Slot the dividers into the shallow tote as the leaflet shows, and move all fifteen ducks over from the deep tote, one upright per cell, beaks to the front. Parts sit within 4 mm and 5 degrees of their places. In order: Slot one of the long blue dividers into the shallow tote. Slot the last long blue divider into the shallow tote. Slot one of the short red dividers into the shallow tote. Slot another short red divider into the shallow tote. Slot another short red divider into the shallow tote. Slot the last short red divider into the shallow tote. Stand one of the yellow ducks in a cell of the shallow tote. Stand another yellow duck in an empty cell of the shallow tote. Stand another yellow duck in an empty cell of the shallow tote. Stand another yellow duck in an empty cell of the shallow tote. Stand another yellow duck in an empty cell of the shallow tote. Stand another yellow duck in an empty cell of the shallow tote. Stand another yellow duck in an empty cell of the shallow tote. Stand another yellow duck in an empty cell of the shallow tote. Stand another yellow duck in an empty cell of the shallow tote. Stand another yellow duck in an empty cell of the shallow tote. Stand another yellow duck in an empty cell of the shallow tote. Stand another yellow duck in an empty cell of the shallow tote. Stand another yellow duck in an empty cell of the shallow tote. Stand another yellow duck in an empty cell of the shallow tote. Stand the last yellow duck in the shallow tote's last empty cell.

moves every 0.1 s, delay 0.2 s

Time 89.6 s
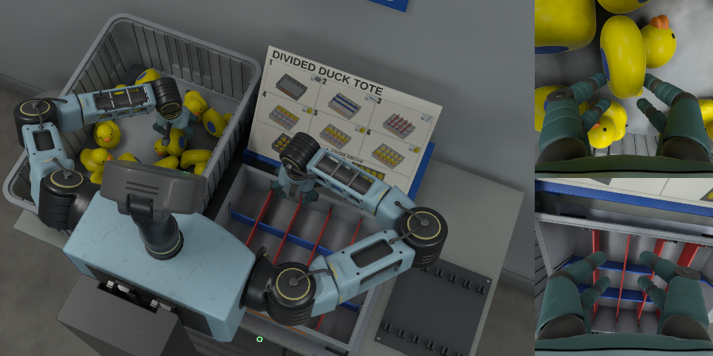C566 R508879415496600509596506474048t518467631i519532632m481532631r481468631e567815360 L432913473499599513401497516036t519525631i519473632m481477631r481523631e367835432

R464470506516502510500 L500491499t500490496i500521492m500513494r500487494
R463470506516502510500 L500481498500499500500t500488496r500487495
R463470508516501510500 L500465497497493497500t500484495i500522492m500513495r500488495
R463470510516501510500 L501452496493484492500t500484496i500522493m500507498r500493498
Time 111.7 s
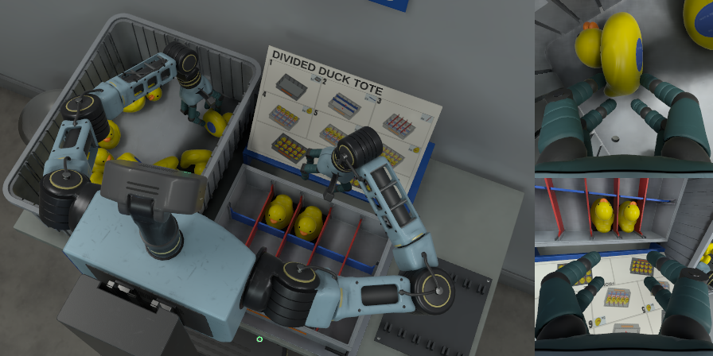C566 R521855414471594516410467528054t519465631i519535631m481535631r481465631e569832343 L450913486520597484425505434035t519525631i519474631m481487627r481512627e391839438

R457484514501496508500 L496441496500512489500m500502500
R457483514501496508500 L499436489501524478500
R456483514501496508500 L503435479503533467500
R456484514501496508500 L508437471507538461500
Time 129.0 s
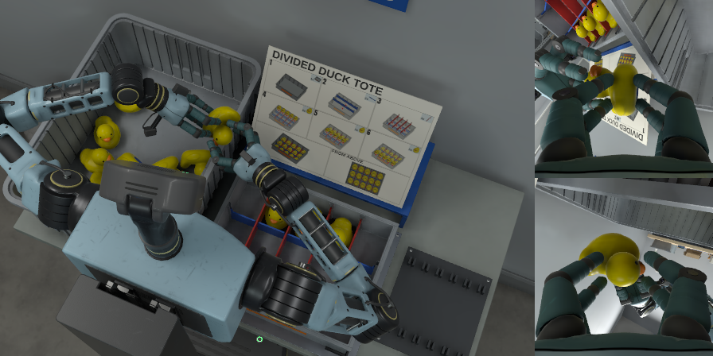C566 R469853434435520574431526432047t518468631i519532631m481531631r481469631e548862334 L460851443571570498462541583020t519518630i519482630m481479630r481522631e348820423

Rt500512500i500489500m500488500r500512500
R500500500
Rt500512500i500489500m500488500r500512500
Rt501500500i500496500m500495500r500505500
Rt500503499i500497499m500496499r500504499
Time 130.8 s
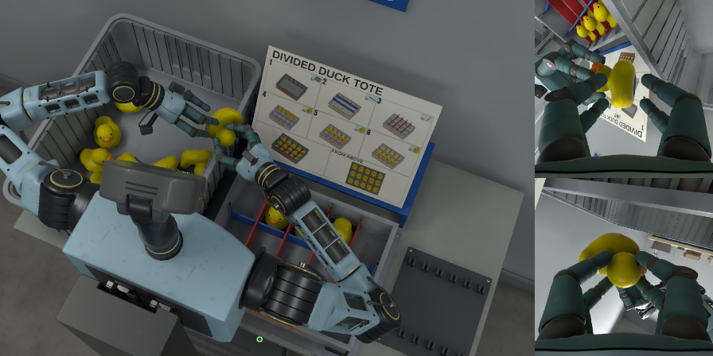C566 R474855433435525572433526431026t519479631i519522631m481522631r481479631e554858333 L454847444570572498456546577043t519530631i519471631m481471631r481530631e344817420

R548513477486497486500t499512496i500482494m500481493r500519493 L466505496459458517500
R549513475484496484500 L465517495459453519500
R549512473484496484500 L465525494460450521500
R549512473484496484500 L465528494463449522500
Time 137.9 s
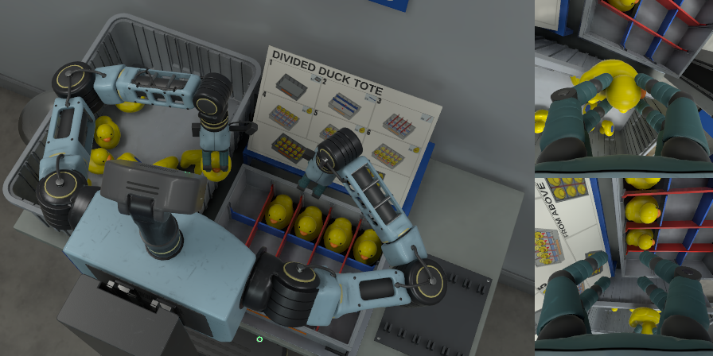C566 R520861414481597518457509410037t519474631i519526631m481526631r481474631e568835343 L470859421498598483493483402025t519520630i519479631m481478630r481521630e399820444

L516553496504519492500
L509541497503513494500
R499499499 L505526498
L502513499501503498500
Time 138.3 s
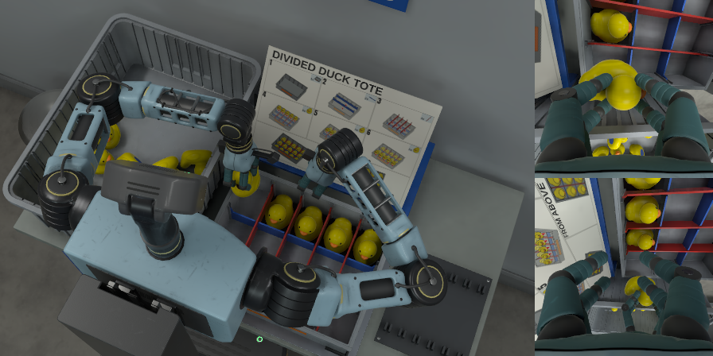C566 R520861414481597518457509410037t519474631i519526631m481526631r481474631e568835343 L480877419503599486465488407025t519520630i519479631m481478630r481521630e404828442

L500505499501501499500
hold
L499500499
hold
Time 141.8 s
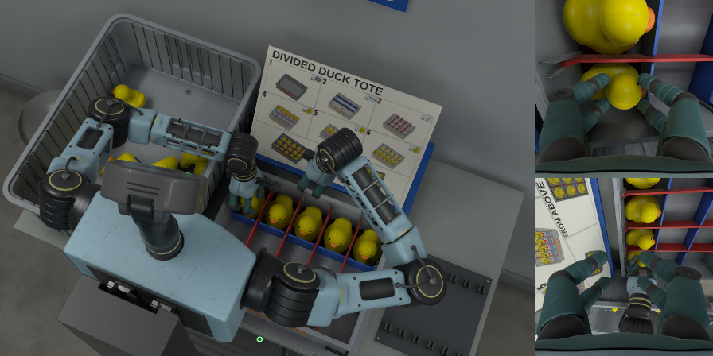C566 R520861414481597518457509410037t519474631i519526631m481526631r481474631e568835344 L481904418504599487461490408036t519526630i519474631m481473630r481526631e404840437

L487437503497500502500t500502500i500498500m500499500e491473512
L480430502496500503500t500502501m500499501
L471428501495500504500
L463432500494500505500
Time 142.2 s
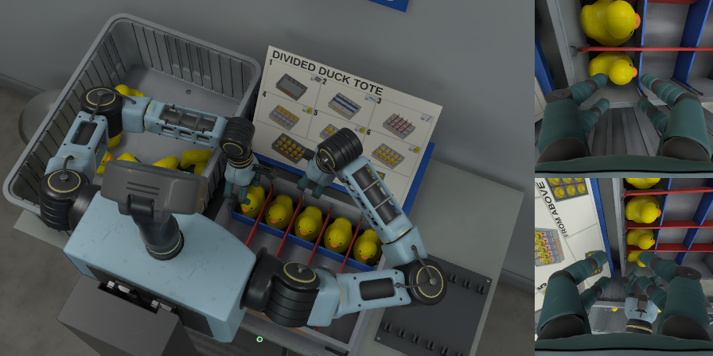C566 R520861414481597518457509410037t519474631i519526631m481526631r481474631e568835343 L476883420502599485462487409040t519528631i519472631m481472631r481528631e401832441

L448449499494500505500r500501500
L434469498494500506500
L424487497494500506500
L421500497494500506500
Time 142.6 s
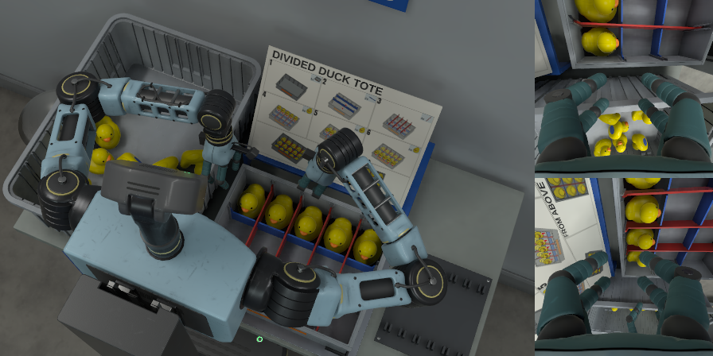C566 R520861414481597518457509410037t519474631i519526631m481526631r481474631e568835343 L458867420498598479463479409040t519528631i519472631m481472631r481528631e387825443

L422513497494500505500
L425525497494500505500
L428534497494500506500
L431539496494500506500
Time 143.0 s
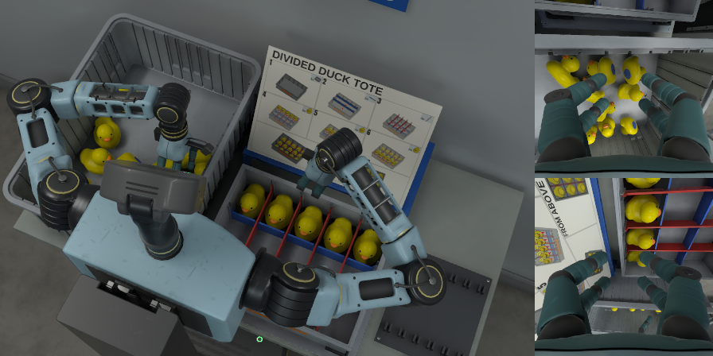C566 R520861414481597518457509410037t519474631i519526631m481526631r481474631e568835343 L435870420494596473464473411040t519528631i519472631m481472631r481528631e362823434

L440543494495500505500
L452544492496500504500
L468538490
L482528491
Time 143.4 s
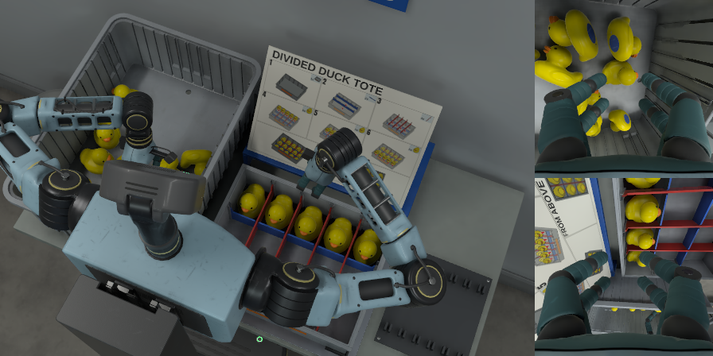C566 R520861414481597518457509410037t519474631i519526631m481526631r481474631e568835343 L412887419488594467466465413040t519528631i519472631m481472631r481528631e346820421

L492516494
hold
L499502498
hold
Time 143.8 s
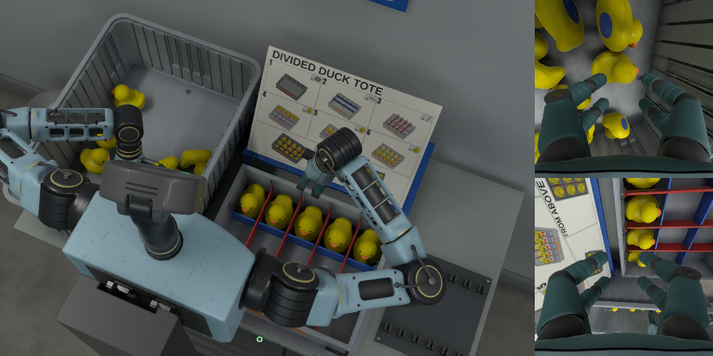C566 R520861414481597518457509410037t519474631i519526631m481526631r481474631e568835344 L409892418487593467466464413040t519528631i519472631m481472631r481528631e344821419

hold
hold
L499506496t499503500i500497500m500497500r500503500
L498515493500499500500
L497525489
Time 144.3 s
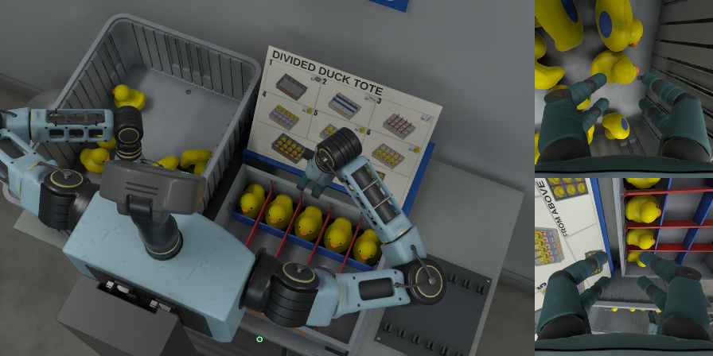C566 R520861414481597518457509410037t519474631i519526631m481526631r481474631e568835344 L409893417487593467466464413040t519528631i519472631m481472631r481528631e344821419

L496531487500498500500t500501500
L496529488
L497523490
L498515493e502502502
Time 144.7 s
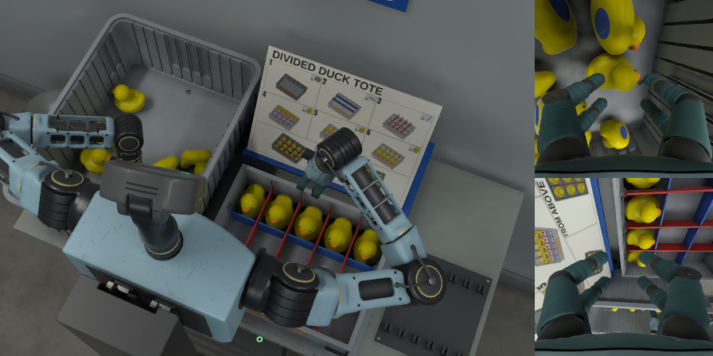C566 R520861414481597518457509410037t519474631i519526631m481526631r481474631e568835344 L407903414488593466468464413046t518531631i519469631m481469631r481531631e345824418

L499510495
L499505497
hold
hold
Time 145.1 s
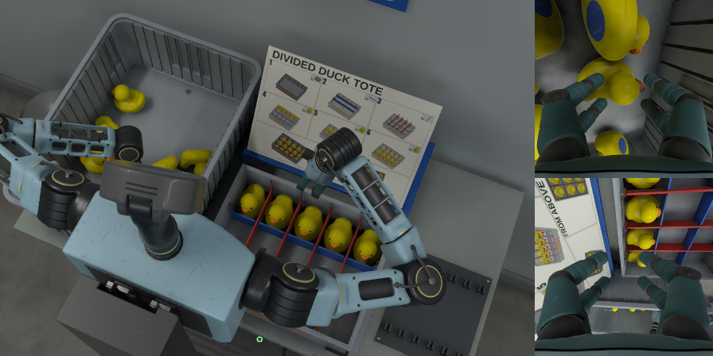C566 R520861414481597518457509410037t519474631i519526631m481526631r481474631e568835344 L407907412488593466468464412046t518531631i519469631m481469631r481531631e345824419

L499500499
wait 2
L500500499t500488500i500511501m500512500r500489501
L500501499
Lt500488500i500512500m500512500r500488500
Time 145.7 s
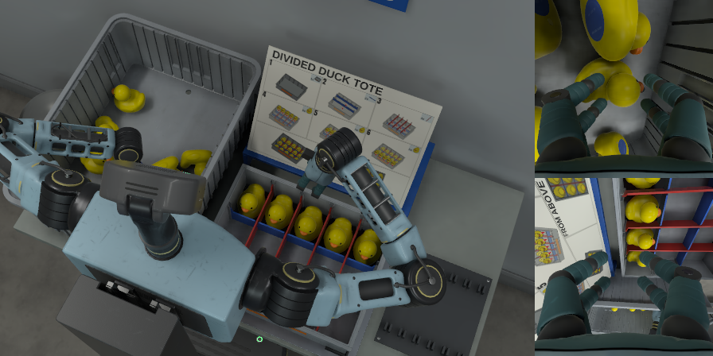C566 R520861414481597518457509410037t519474631i519526631m481526631r481474631e568835344 L407907412488593466468464412043t518529631i519470631m481471631r481530631e345824419

L500501499t500498499i500504499m500505499r500496499
Lt500494497i500509496m500510496r500491496
L500499499t500489496i500516494m500518493r500484494
L501491501t500487495i500518493m500519492r500482493
L501481504t500488496
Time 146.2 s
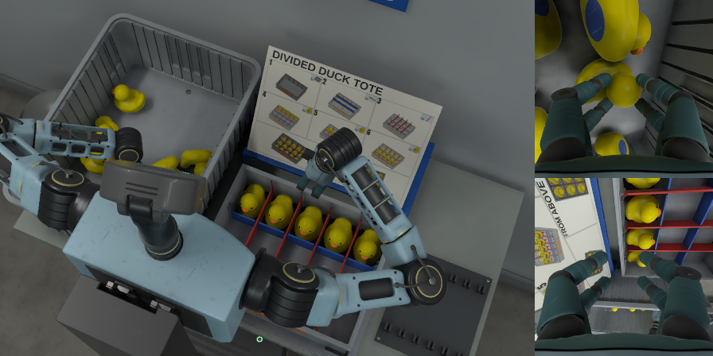C566 R520861414481597518457509410037t519474631i519526631m481526631r481474631e568835344 L407908412488593466468464412026t519521630i519479631m481479631r481521631e345824419

L503467509m500518493
L506454513
L511443516
L517436515
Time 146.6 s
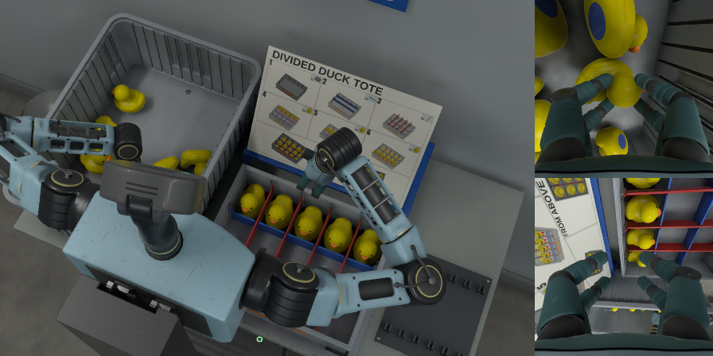C566 R520861414481597518457509410037t519474631i519526631m481526631r481474631e568835344 L407900414488593466468464412024t519520630i519479630m481480631r481521630e344821418

L523432511
L527431505499501501500
L531432498
L534435491499502500500e531493532
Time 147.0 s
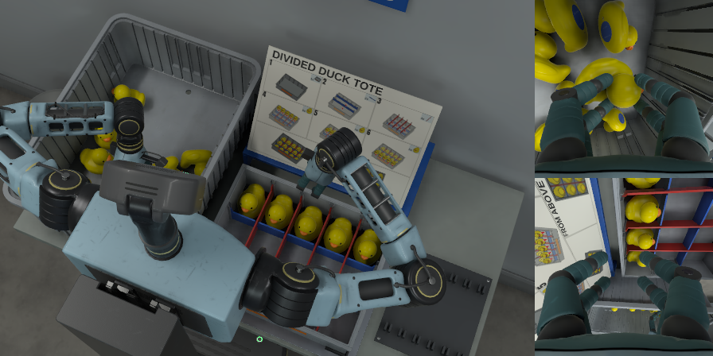C566 R520861414482597518457509410037t519474631i519526631m481526631r481474631e568835344 L415875419488594467468465412024t519520630i519480630m481480631r481521630e347818423

L541444482
L549456475
L557472468500501500500
L563485466
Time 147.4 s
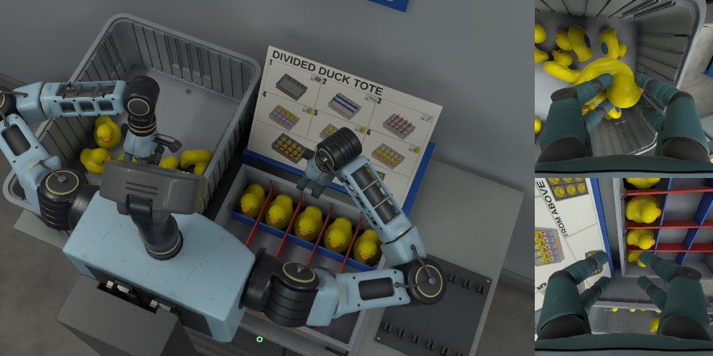C566 R520861414482597518457509410037t519474631i519526631m481526631r481474631e568835344 L426857415488594467466465413024t519520630i519480630m481480631r481521630e360817434

L567494467499501500500
L569499470
L570504473
L567513477500501499500
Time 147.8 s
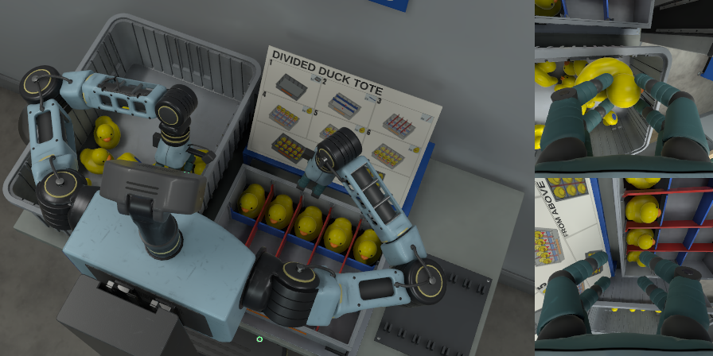C566 R520861414482597518457509410037t519474631i519526631m481526631r481474631e568835344 L448852404486593467465464413024t519520630i519480630m481480631r481521630e388818444

L552532482
L534551488e529519494
L516561494
L505560498
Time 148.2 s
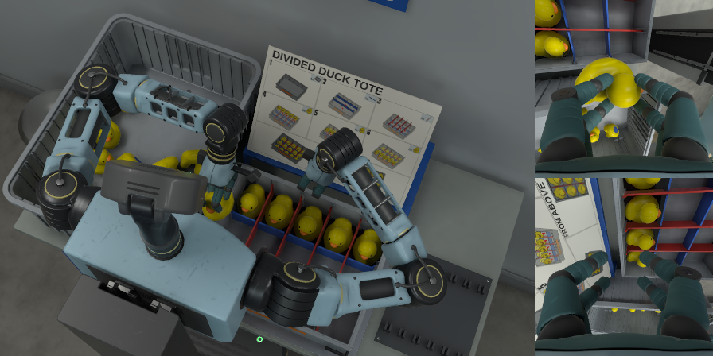C566 R520861414481597518457509410037t519474631i519526631m481526631r481474631e568835344 L470861395484593467465463414024t519520630i519480630m481480631r481521630e408822443

L500548499
L499535499
L499520499501501499500
hold
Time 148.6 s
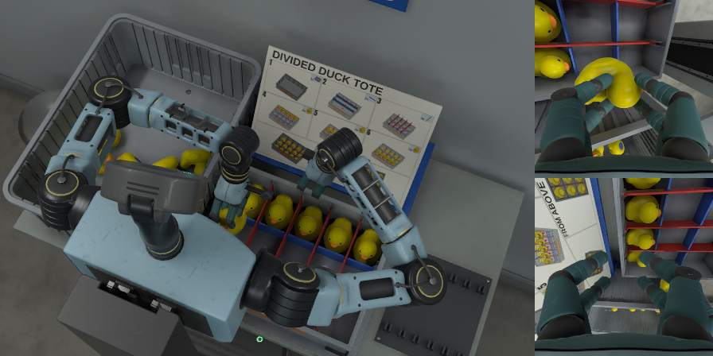C566 R520861414481597518457509410037t519474631i519526631m481526631r481474631e568835343 L471879395485593466464463414024t519520630i519480630m481480631r481521630e408829441

hold
L499500499500500499500
hold
hold
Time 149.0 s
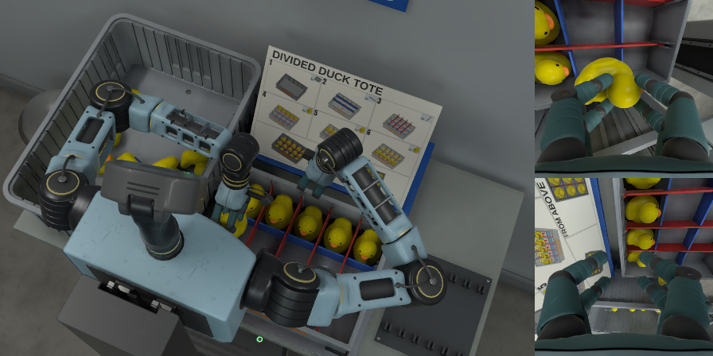C566 R520861414481597518457509410037t519474631i519526631m481526631r481474631e568835343 L471881395485593467464464414024t519520630i519480630m481480631r481521630e408830441

L499507499
L499516499
L500528499
L500536499
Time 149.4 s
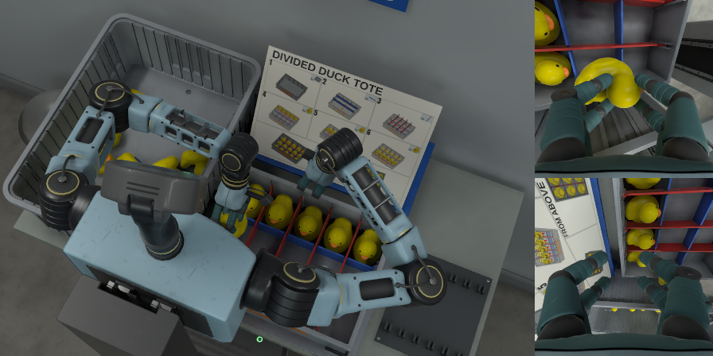C566 R520861414481597518457509410037t519474631i519526631m481526631r481474631e568835343 L471882395486593467463464414024t519520630i519480630m481480631r481521630e408831440

L499539499
L499538499
L499534500
L499529500
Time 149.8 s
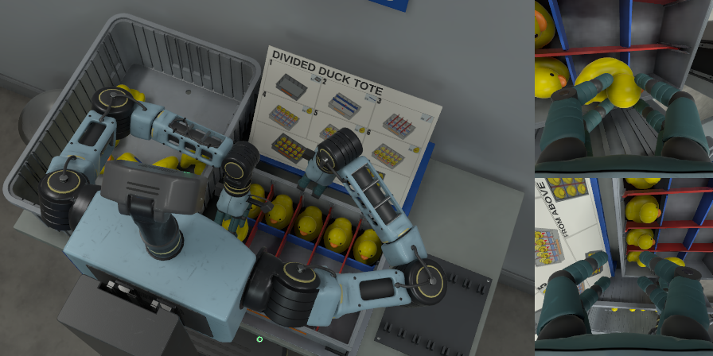C566 R520861414481597518457509410037t519474631i519526631m481526631r481474631e568835344 L472895395486593467464464414024t519520630i519480630m481480631r481521630e408837438

L498523499
L498518499
L499512499e501502499
L499508500
